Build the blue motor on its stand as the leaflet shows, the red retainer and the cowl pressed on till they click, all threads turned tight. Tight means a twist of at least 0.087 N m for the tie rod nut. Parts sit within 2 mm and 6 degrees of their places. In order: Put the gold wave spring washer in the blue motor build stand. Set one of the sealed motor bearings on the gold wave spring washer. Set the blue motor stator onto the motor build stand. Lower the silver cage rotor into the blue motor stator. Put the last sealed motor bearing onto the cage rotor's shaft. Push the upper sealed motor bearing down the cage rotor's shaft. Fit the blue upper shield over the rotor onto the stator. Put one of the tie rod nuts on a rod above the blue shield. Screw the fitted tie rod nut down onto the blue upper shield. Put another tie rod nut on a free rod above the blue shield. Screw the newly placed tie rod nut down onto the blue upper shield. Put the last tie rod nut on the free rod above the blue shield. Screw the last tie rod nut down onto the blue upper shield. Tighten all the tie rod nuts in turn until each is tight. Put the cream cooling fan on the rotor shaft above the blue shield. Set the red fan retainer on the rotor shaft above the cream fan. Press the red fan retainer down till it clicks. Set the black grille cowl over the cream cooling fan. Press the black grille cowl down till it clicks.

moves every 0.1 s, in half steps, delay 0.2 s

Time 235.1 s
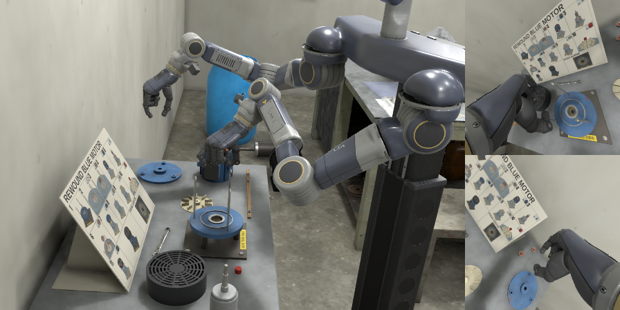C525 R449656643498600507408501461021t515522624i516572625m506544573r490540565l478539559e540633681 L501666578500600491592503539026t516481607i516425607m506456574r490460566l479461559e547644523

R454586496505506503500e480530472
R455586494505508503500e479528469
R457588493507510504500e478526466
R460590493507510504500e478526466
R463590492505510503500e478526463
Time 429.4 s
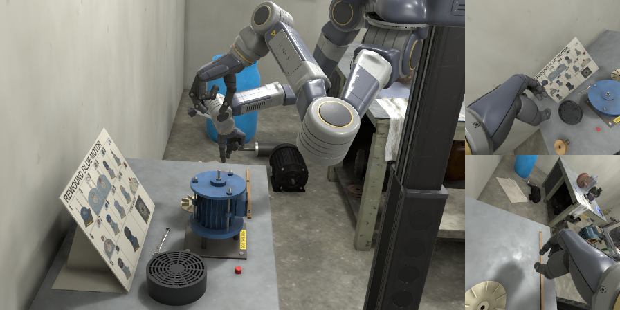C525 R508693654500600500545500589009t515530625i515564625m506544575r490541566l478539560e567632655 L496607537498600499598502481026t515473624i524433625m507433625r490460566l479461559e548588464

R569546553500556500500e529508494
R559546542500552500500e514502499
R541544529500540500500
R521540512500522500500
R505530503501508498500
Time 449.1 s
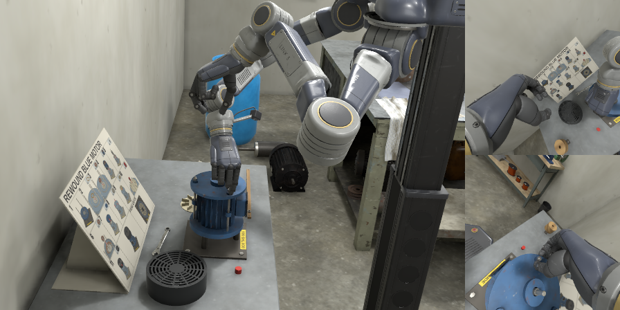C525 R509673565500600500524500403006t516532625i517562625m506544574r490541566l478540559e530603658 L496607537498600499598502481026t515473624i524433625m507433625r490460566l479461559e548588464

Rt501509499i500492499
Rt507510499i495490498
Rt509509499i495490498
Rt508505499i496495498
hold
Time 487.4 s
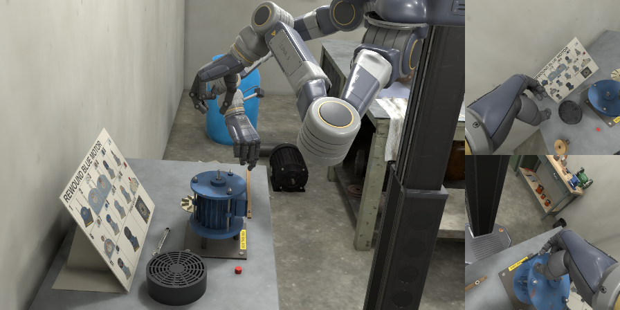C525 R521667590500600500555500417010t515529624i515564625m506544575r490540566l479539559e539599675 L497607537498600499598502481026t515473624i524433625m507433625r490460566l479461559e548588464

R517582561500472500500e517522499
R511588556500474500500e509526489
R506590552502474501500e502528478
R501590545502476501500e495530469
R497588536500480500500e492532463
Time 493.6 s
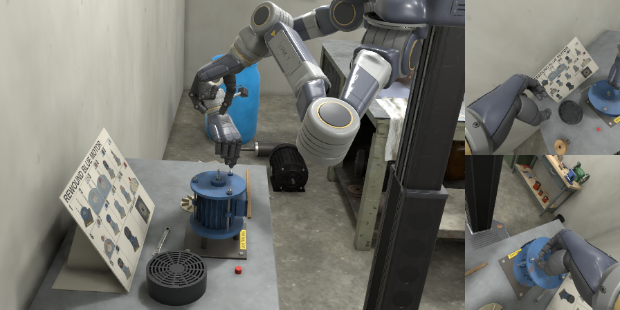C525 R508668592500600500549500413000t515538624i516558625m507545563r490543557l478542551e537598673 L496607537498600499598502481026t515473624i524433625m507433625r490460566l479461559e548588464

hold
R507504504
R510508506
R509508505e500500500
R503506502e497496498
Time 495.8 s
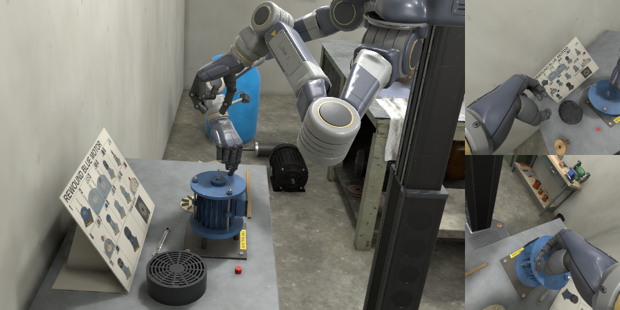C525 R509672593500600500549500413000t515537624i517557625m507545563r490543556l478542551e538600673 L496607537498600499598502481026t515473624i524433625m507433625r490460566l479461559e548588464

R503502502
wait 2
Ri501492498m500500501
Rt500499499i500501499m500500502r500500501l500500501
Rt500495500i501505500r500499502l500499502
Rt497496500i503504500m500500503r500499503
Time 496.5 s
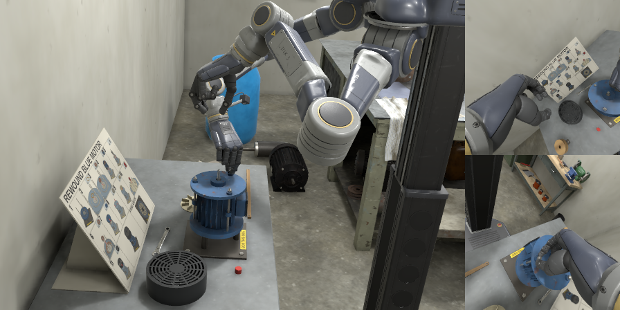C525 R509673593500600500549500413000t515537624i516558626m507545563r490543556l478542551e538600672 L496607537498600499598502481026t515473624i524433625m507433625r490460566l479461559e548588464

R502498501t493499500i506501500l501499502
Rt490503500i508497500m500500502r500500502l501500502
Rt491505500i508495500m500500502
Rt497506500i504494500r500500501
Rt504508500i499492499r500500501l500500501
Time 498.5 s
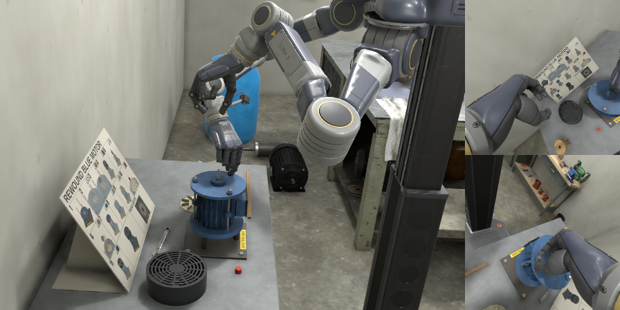C525 R509673593500600500549500413001t517536625i516559626m507545569r490543562l478541556e538600672 L496607537498600499598502481026t515473624i524433625m507433625r490460566l479461559e548588464

Rt490502500i509498500
Rt488505500i510495500
Rt493507500i507494500
Rt500508500i501493499
Rt506509499i496491498
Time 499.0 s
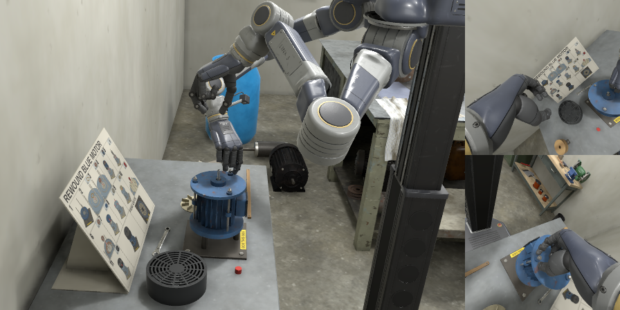C525 R509673593500600500549500413001t506536625i525559626m507545569r490543562l478541556e538600673 L496607537498600499598502481026t515473624i524433625m507433625r490460566l479461559e548588464

Rt509509498i495490497
Rt508505499i496494498
hold
Rt508505499i497494497
Rt508506498
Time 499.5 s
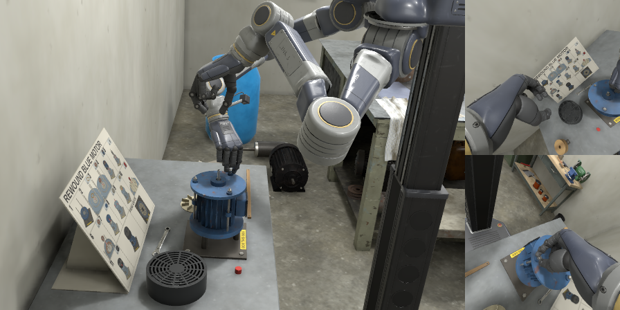C525 R509673593500600500549500413000t508541624i523554626m507545569r490543562l478541556e538600673 L497607537498600499598502481026t515473624i524433625m507433625r490460566l479461559e548588464

Rt509507497i497493496
Ri497492497
Rt508508497i496491497
Rt507509497
hold
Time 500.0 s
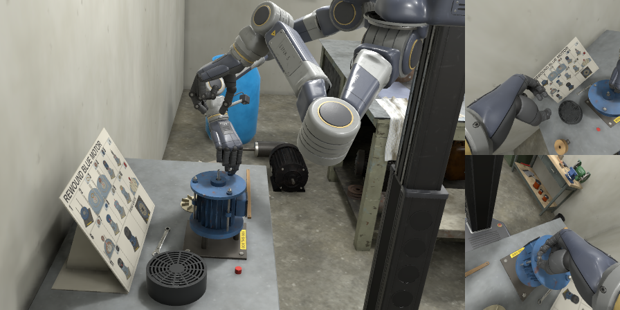C525 R509673593500600500549500413000t513538625i519557626m507545569r490543562l478541556e538600672 L496607537498600499598502481026t515473624i524433625m507433625r490460566l479461559e548588464

Rt502498500i500501500
Rt501495499i500504499
hold
Rt497497500i503503500
Rt491500500i507500500
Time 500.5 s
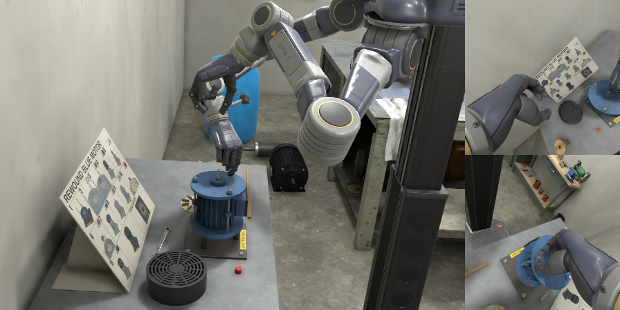C525 R509673593500600500549500413002t517536625i516559626m507545569r490543562l478541556e538600672 L496607537498600499598502481026t515473624i524433625m507433625r490460566l479461559e548588464

Rt488504500i510496500
Rt490506500i509494500
Rt497507500i504493499
Rt504509499i498492498
Rt508510499i494490497
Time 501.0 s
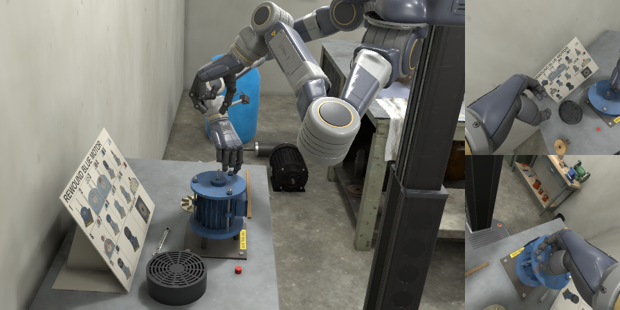C525 R509673593500600500549500413000t505537624i527558626m507545569r490543562l478541556e538600673 L496607537498600499598502481026t515473624i524433625m507433625r490460566l479461559e548588464

Rt509506500i495493499
Ri497494499
Rt508505499i497494498
Rt508506498i497494497
Rt508506497i496493496
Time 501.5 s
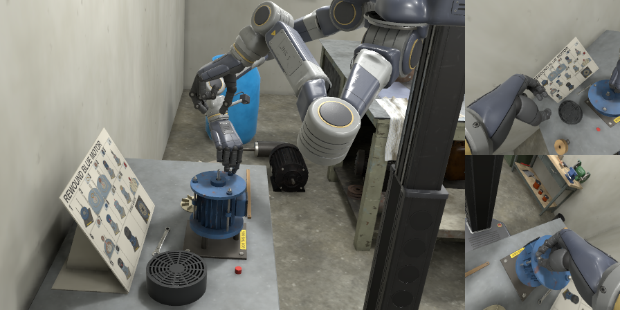C525 R509673593500600500549500413000t509540625i523554626m507545569r490543562l478541556e538600673 L497607537498600499598502481026t515473624i524433625m507433625r490460566l479461559e548588464

Rt509507497
Rt508508497i497491497
Rt507509497i498491497
R502500501t506510497
Rt502499499i499500499
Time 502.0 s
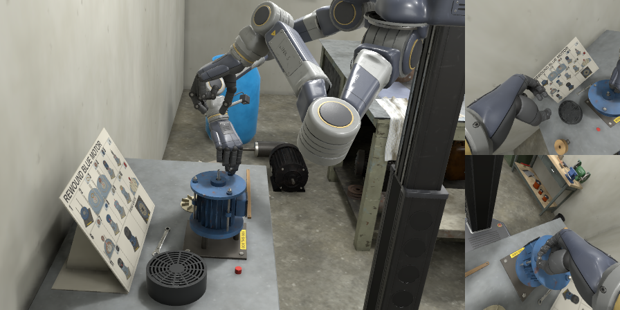C525 R509673593500600500549500413000t513538625i518557626m507545569r490543562l478541556e538600672 L496607537498600499598502481026t515473624i524433625m507433625r490460566l479461559e548588464

Rt502497499i500503499
Rt501495500i499504500
Rt499496500i501503500
Rt493498500i505501500
Rt489503500i510497500
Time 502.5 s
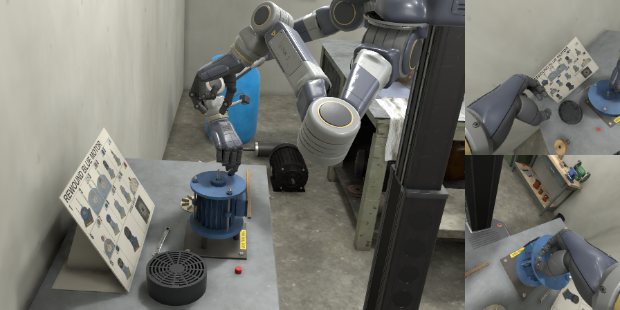C525 R509673593500600500549500413004t517534624i516561625m507545569r490543562l478541556e538600672 L496607537498600499598502481026t515473624i524433625m507433625r490460566l479461559e548588464

Rt488506500i510495500
Rt494507500i506494500
Rt502508500i500493499
Rt508509499i496490498
Rt509509498i495490497
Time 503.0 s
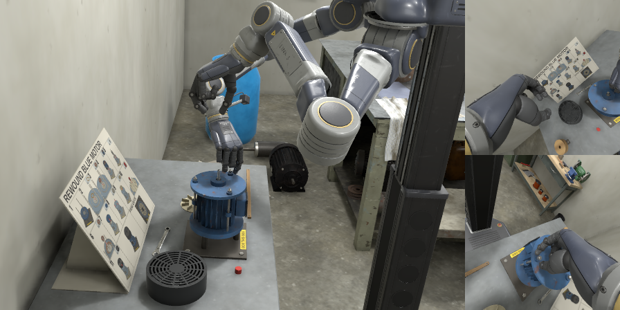C525 R509673593500600500549500413000t504538625i527556626m507545569r490543562l478541556e538600672 L496607537498600499598502481026t515473624i524433625m507433625r490460566l479461559e548588464

Rt508505499i496494498
hold
Ri497494497
Rt509506498i497494497
Rt509507497i496493496
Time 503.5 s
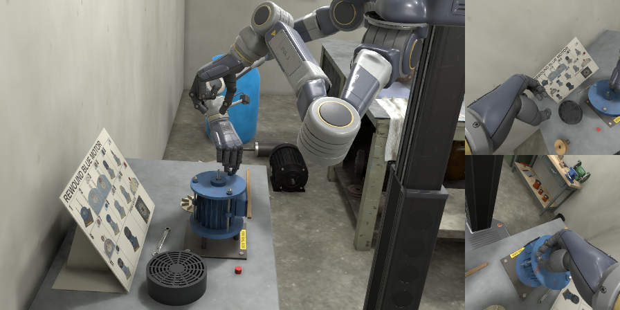C525 R509673593500600500549500413000t509540625i523555626m507545569r490543562l478541556e538600672 L497607537498600499598502481026t515473624i524433625m507433625r490460566l479461559e548588464

hold
Rt508509497i497491497
hold
hold
Rt502498500i499501500
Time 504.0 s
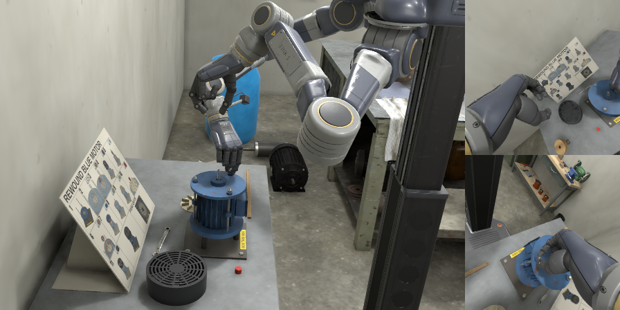C525 R509673593500600500549500413000t514538625i517558626m507545569r490543562l478541556e538600672 L496607537498600499598502481026t515473624i524433625m507433625r490460566l479461559e548588464

Rt501495499i499504499
Rt500495499
Rt496497499i504502499
Rt491501500i509499500
Rt488505500i510496500
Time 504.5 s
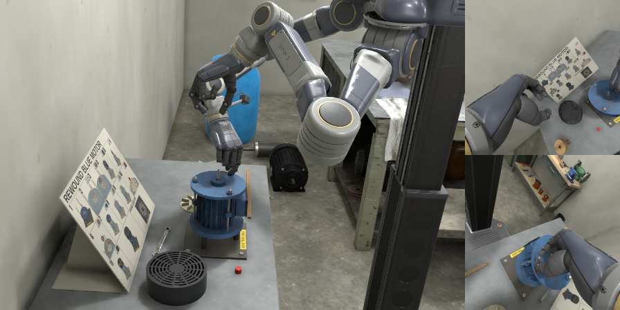C525 R509673593500600500549500413005t516533624i516561625m507545569r490543562l478541556e538600672 L496607537498600499598502481026t515473624i524433625m507433625r490460566l479461559e548588464

Rt491507500i507494500
Rt498507500i502493500
Rt505509499i497492498
Rt509509499i495490498
Rt509505499i496494498
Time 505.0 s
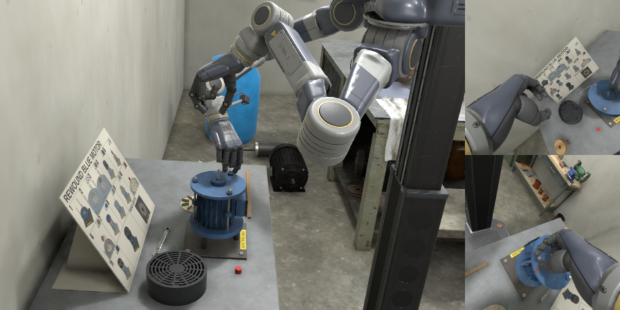C525 R509673593500600500549500413000t505540624i526555625m507545569r490543562l478541556e538600672 L496607537498600499598502481026t515473624i524433625m507433625r490460566l479461559e548588464

hold
Rt508505499i497494497
Rt508506498i497494497
Rt508507498i496493497
Rt509507497
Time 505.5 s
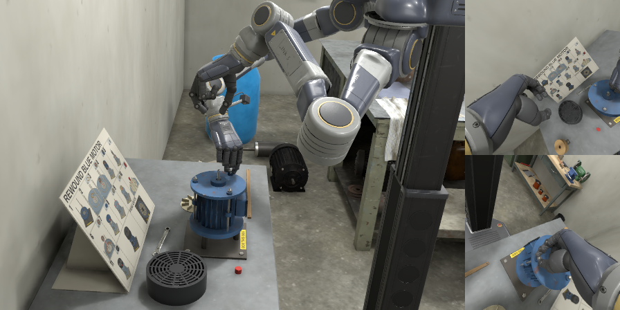C525 R509673593500600500549500413000t509540625i522555626m507545569r490543562l478541556e538600672 L496607537498600499598502481026t515473624i524433625m507433625r490460566l479461559e548588464

Rt508508497i497491497
hold
Rt506510497
Rt502499500i499500500
Rt502496500i499503500
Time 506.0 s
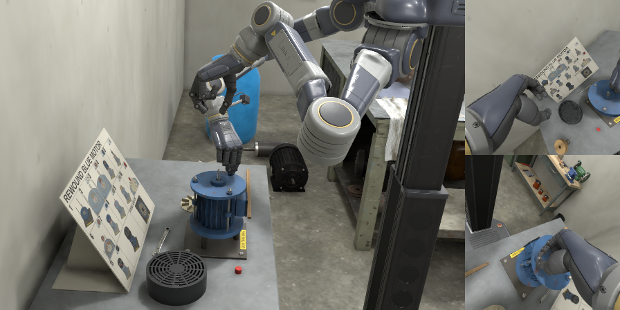C525 R509673593500600500549500413000t515538625i517558626m507545569r490543562l478541556e538600672 L496607537498600499598502481026t515473624i524433625m507433625r490460566l479461559e548588464

Rt501495499i499504499
Rt498497500i502503499
Rt492499500i506501500
Rt488503500i510497500
Rt489506500i510495500
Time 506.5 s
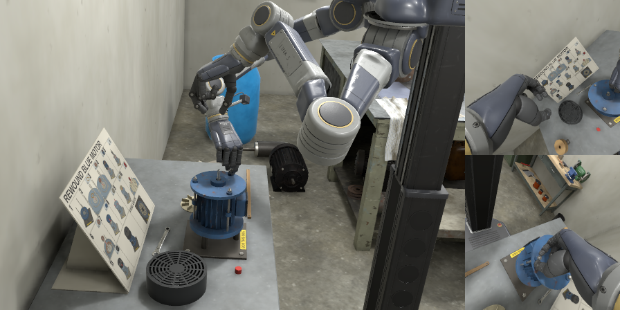C525 R509673593500600500549500413005t517533624i516561625m507545569r490543562l478541556e538600672 L496607537498600499598502481026t515473624i524433625m507433625r490460566l479461559e548588464

Rt496507499i505493499
Rt503509499i499492498
Rt508510499i495490498
Rt509506500
Ri496494499
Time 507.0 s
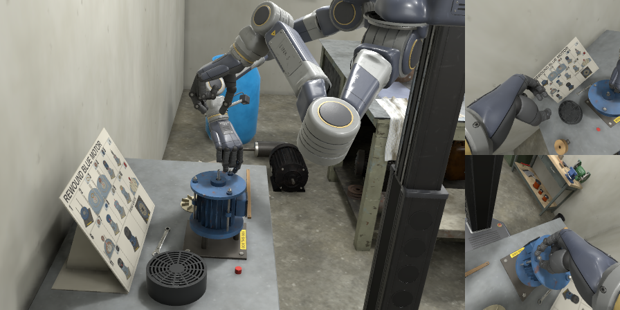C525 R509673593500600500549500413000t507541624i526554625m507545569r490543562l478541556e538600672 L496607537498600499598502481026t515473624i524433625m507433625r490460566l479461559e548588464

Rt508505499i497495498
Rt508505498i496494497
Rt508506497
Rt508507497i496493496
Rt508508497
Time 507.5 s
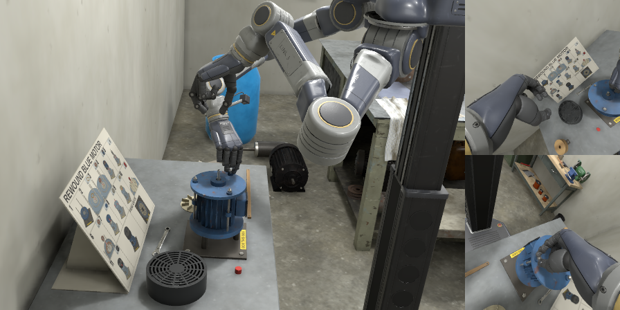C525 R509673593500600500549500413000t510539625i522556626m507545569r490543562l478541556e538600672 L497607537498600499598502481026t515473624i524433625m507433625r490460566l479461559e548588464

Rt508509497i497491496
hold
Rt503500500i498500500
Rt502497500i500502500
Rt501495500i499504500
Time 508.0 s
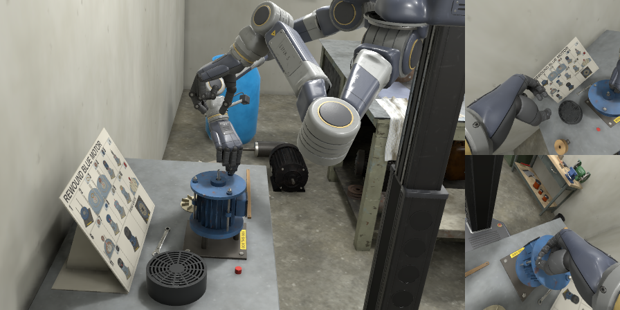C525 R509673593500600500549500413000t516537625i516558625m507545569r490543562l478541556e538600672 L496607537498600499598502481026t515473624i524433625m507433625r490460566l479461559e548588464

Rt499496500i500503500
Rt494498500i505502500
Rt490502500i509498500
Rt489505500i511495500
Rt493507500i507494500
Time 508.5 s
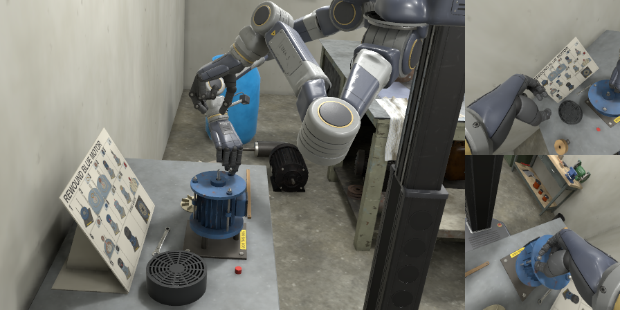C525 R509673593500600500549500413006t514533625i518562626m507545569r490543562l478541556e538600672 L496607537498600499598502481026t515473624i524433625m507433625r490460566l479461559e548588464

Rt500508499i501493499
Rt506510499i496491498
Rt509510498i495490497
Rt508505499i496494498
hold
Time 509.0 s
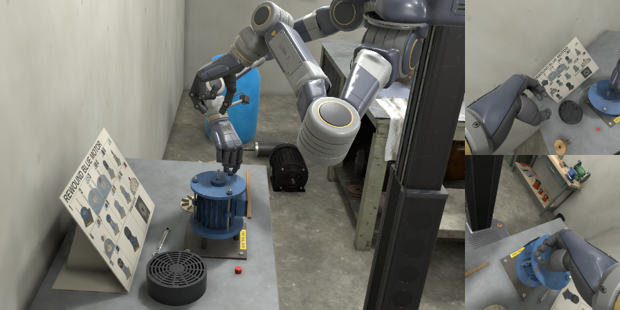C525 R509673593500600500549500413000t507542625i525554625m507545569r490543562l478541556e538600672 L496607537498600499598502481026t515473624i524433625m507433625r490460566l479461559e548588464

Rt508505498i497494497
Rt508506498i496494497
Rt508507498i496493497
Rt509507497
Rt508509497i497491497
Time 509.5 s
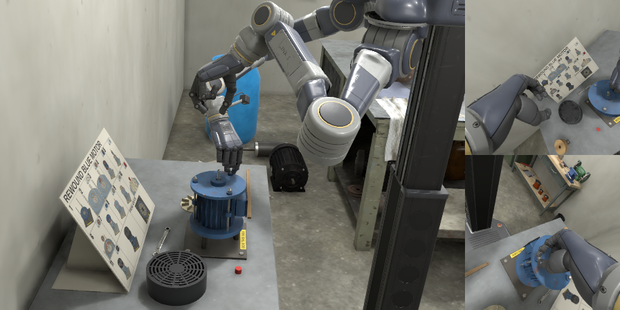C525 R509673593500600500549500413000t509540624i522556626m507545569r490543562l478541556e538600672 L496607537498600499598502481026t515473624i524433625m507433625r490460566l479461559e548588464

hold
Rt506510497
Rt502499500i500501500
Rt501496499i499504499
Rt500495499
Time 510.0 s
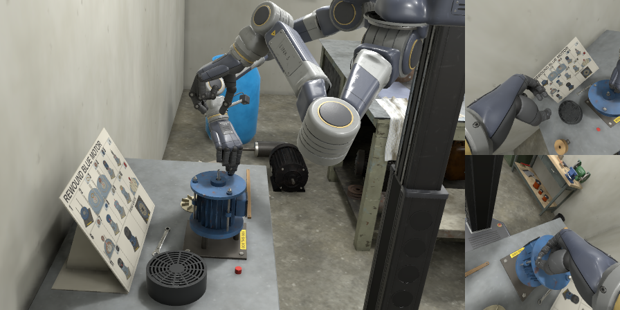C525 R509673593500600500549500413000t516537625i516558626m507545569r490543562l478541556e538600672 L496607537498600499598502481026t515473624i524433625m507433625r490460566l479461559e548588464

Rt497497499i503503499
Rt492500500i508500500
Rt489504500i511496500
Rt490506500i509494500
Rt496507500i503493500
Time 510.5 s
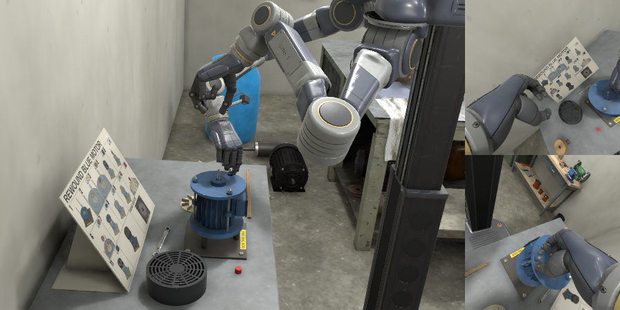C525 R509673593500600500549500413005t512533624i521561625m507545569r490543562l478541556e538600672 L496607537498600499598502481026t515473624i524433625m507433625r490460566l479461559e548588464

Rt503508500i497492499
Rt508510499i494490498
Rt509506500i495493498
Rt508504499i497494498
hold
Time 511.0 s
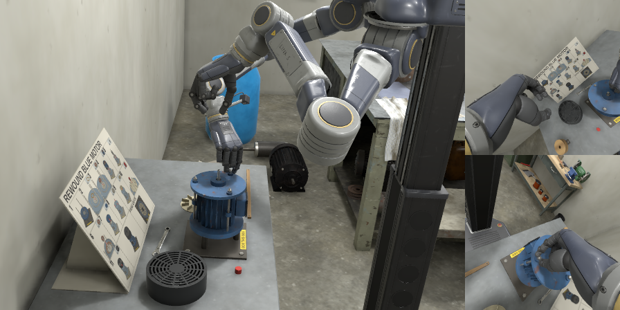C525 R509673593500600500549500413000t507542624i524554625m507545569r490543562l478541556e538600672 L496607537498600499598502481026t515473624i524433625m507433625r490460566l479461559e548588464

Rt509506498i498494497
Ri497493496
Rt508507497i496493496
Rt508508497
Ri498491497
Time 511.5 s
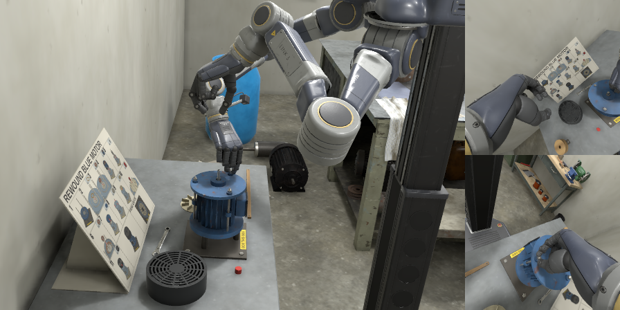C525 R509673593500600500549500413000t511539625i521556626m507545569r490543562l478541556e538600672 L496607537498600499598502481026t515473624i524433625m507433625r490460566l479461559e548588464

Rt507510497i499490497
Rt503499500i498500500
Rt502496500i498503500
Rt501495500i499504500
Rt499496499i501503499
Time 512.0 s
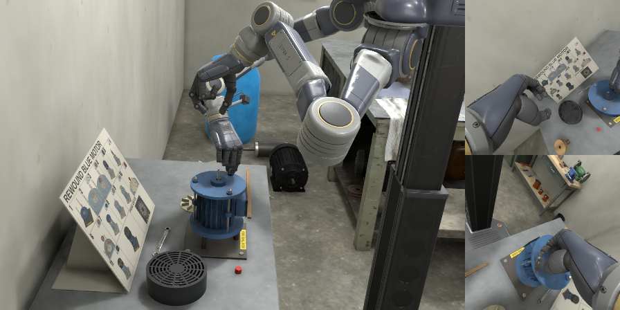C525 R509673593500600500549500413000t516537625i516558626m507545569r490543562l478541556e538600672 L496607537498600499598502481026t515473624i524433625m507433625r490460566l479461559e548588464

Rt494499500i506501500
Rt489503500i510498500
Rt488506500i510495500
Rt494507499i506494499
Rt501508499i499492499
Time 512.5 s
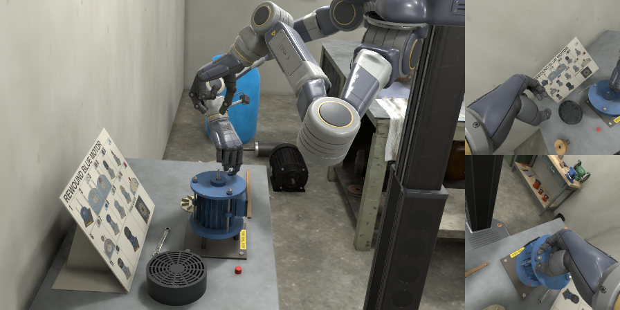C525 R509673593500600500549500413004t509534625i523561626m507545569r490543562l478541556e538600672 L496607537498600499598502481026t515473624i524433625m507433625r490460566l479461559e548588464

Rt507509499i495490498
Rt509509499i495490498
Rt508504500i496494498
Rt508504499
Rt509505498
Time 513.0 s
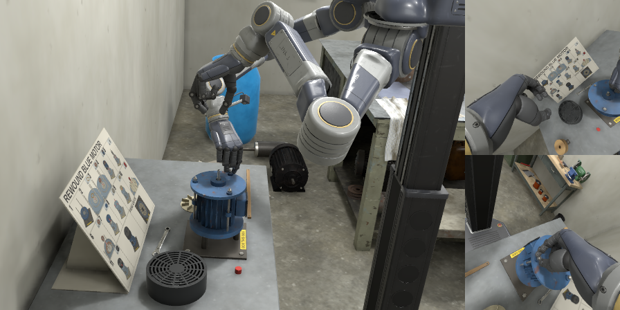C525 R509673593500600500549500413000t507542624i524554626m507545569r490543562l478541556e538600672 L496607537498600499598502481026t515473624i524433625m507433625r490460566l479461559e548588464

Ri497494497
Rt509507497i497493496
Ri496492496
R502500501t508509497
hold
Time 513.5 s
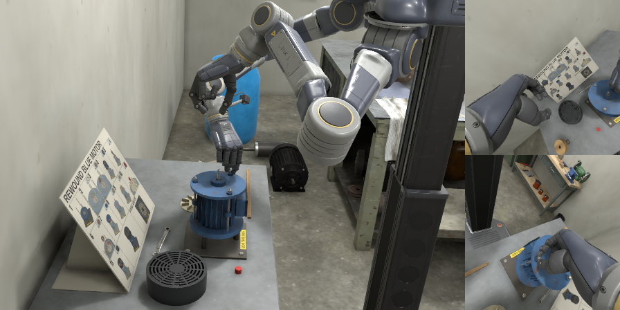C525 R509673593500600500549500413000t512539624i520557626m507545569r490543562l478541556e538600672 L496607537498600499598502481026t515473624i524433625m507433625r490460566l479461559e548588464

hold
Rt501498500i499501500
Rt501495500i499504500
Rt500495500
Rt496497500i504502500
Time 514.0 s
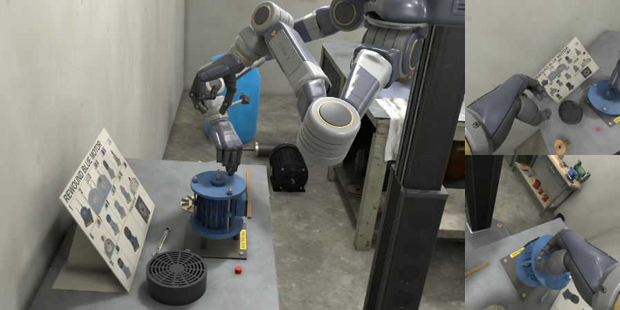C525 R509673593500600500549500413000t516537625i516558625m507545569r490543562l478541556e538600672 L496607537498600499598502481026t515473624i524433625m507433625r490460566l479461559e548588464

Rt491501500i509499500
Rt488505500i511496500
Rt492507500i508494500
Rt498508499i502493499
Rt505509499i496491498
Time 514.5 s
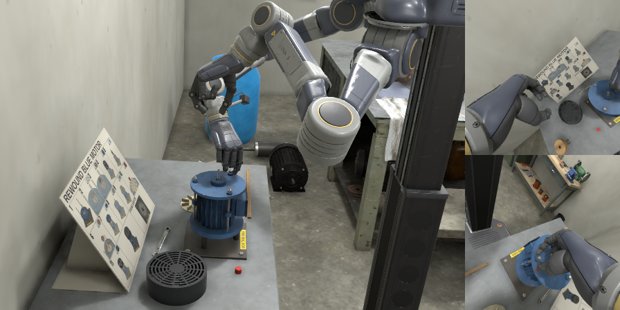C525 R509673593500600500549500413002t507535625i525559626m507545569r490543562l478541556e538600672 L496607537498600499598502481026t515473624i524433625m507433625r490460566l479461559e548588464

Rt508509498i494490497
Rt509505499i496494498
hold
Ri497495498
Rt508506498i497494497
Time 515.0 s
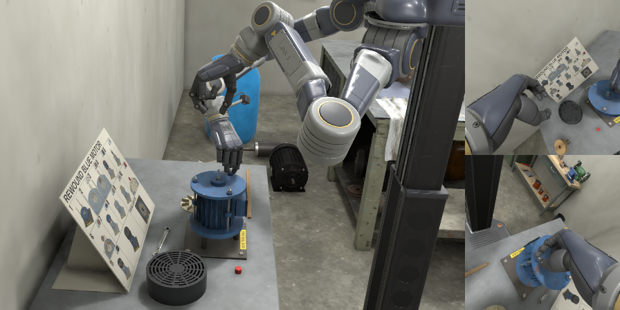C525 R509673593500600500549500413000t507542624i523554625m507545569r490543562l478541556e538600672 L497607537498600499598502481026t515473624i524433625m507433625r490460566l479461559e548588464

Rt508506498i496493497
Rt509507497
Rt508508497i497491497
hold
Rt506510497
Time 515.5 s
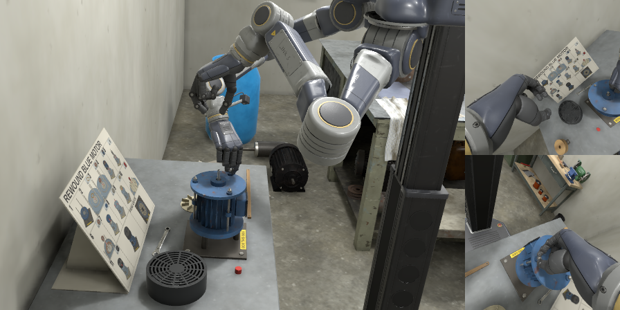C525 R509673593500600500549500413000t512538625i519557626m507545569r490543562l478541556e538600672 L497607537498600499598502481026t515473624i524433625m507433625r490460566l479461559e548588464

Rt503499500i499500500
Rt502496500i499503500
Rt501495499i499504499
Rt497496500i501503499
Rt492499500i506501500
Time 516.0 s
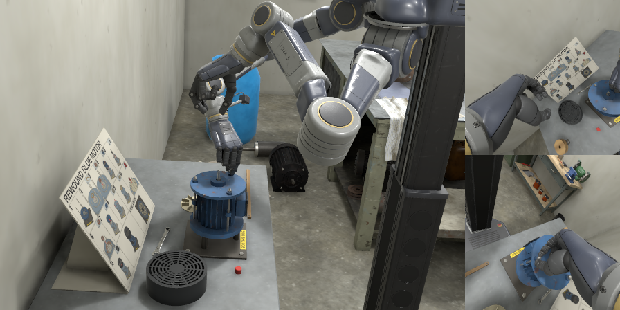C525 R509673593500600500549500413001t517536625i516559626m507545569r490543562l478541556e538600672 L496607537498600499598502481026t515473624i524433625m507433625r490460566l479461559e548588464

Rt489503500i510497500
Rt490506500i510495500
Rt496507499i505493499
Rt503509499i499492498
Rt508510499i495490498
